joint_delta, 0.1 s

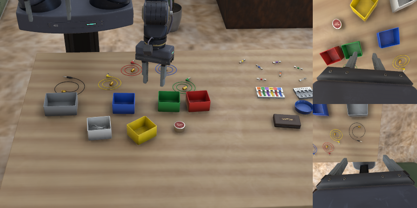R joints -23 28 7 92 -22 71 38, 441 -63 231, 0 0 -100, 0 -100 0, 110. L joints 6 51 5 65 -26 57 -18, 635 254 92, 14 -3 -99, -44 -90 -4, 46. Torso joints 504. Camera 1771 104 942, -76 11 -64, 12 99 2

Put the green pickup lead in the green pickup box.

L525468467530530510589500
